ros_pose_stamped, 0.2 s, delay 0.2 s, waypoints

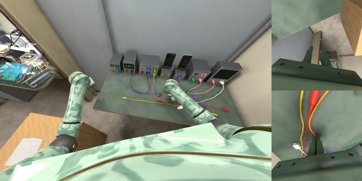R 387 -364 23, 5 -41 -91, 99 11 0, 2. L 531 254 125, 44 24 -87, -51 86 -1, 26. Base. Head -11 57. Camera 107 -14 654, 54 -10 -84, -19 -98 0
right_pose: {position: {x: 0.3873, y: -0.3638, z: 0.0227}, orientation: {x: 0.651, y: 0.729, z: -0.140, w: 0.157}}
right_gripper: {position: 0.0024}
left_pose: {position: {x: 0.5310, y: 0.2537, z: 0.1252}, orientation: {x: -0.257, y: 0.931, z: 0.062, w: 0.251}}
left_gripper: {position: 0.0258}
base: {forward: 0.0000, left: 0.0000, turn_left: 0.000}
head: {pan: -0.190, tilt: 0.988}

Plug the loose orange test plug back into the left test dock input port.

right_pose: {position: {x: 0.3904, y: -0.3564, z: 0.0222}, orientation: {x: 0.653, y: 0.728, z: -0.139, w: 0.156}}
right_gripper: {position: 0.0000}
left_pose: {position: {x: 0.5307, y: 0.2536, z: 0.1246}, orientation: {x: -0.254, y: 0.933, z: 0.063, w: 0.249}}
base: {forward: 0.0001, left: -0.0001, turn_left: 0.001}
